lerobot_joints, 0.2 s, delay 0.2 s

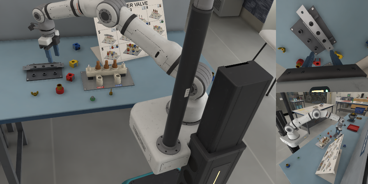R joints -39 60 53 -1 73 -11, 599 439 87, -8 -9 -99, 78 -63 -1, 54. Torso joints 526. Base. Camera -607 564 893, 68 -34 -65, -38 -92 9
{"j1.pos": -39.4, "j2.pos": 60.3, "j3.pos": 53.1, "j4.pos": -0.9, "j5.pos": 73.3, "j6.pos": -11.3, "grip.pos": 49, "t1.pos": 525.8, "forward.pos": 0.0, "left.pos": 0.0, "turn_left.pos": 0.0}

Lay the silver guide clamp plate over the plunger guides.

{"j1.pos": -40.9, "j2.pos": 69.6, "j3.pos": 38.6, "j4.pos": 0.0, "j5.pos": 72.0, "j6.pos": -39.1, "grip.pos": 49, "t1.pos": 525.9, "forward.pos": -0.2, "left.pos": 0.0, "turn_left.pos": 0.0}
